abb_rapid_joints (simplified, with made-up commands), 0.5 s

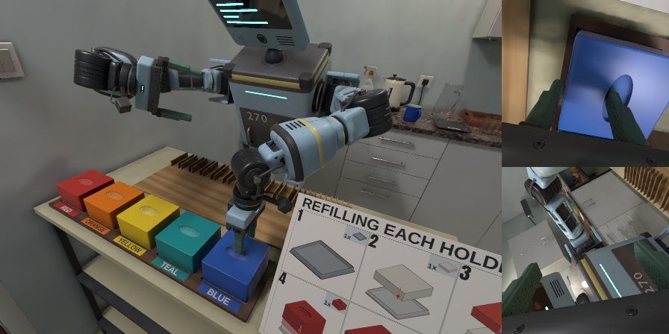R joints 122 16 -81 46 -16 102 22, 531 -33 1199, -63 74 -26, -1 -33 -94, 110. L joints 126 23 -119 73 108 -70 135, 603 175 887, 0 -1 -100, 100 2 0, 52. Torso joints 417. Base. Camera 988 368 1339, -78 -39 -49, -47 88 5
T_ROB_R: MoveAbsJ [121.9,15.5,-81.1,45.8,-15.8,102.4,21.9], v10, fine, tool0;
T_ROB_R: g_MoveTo 110.0;
T_ROB_L: MoveAbsJ [125.8,23.1,-118.5,72.6,107.7,-69.9,134.8], v10, fine, tool0;
T_ROB_L: g_MoveTo 51.8;
Set_torso [417.1];
Set_base [0.0,0.0,0.0];

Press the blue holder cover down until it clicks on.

T_ROB_R: MoveAbsJ [121.9,15.4,-81.2,45.6,-15.8,102.5,21.9], v10, fine, tool0;
T_ROB_L: MoveAbsJ [125.6,21.8,-117.4,68.8,108.6,-71.8,132.5], v40, fine, tool0;
Set_base [0.0,-0.2,0.0];
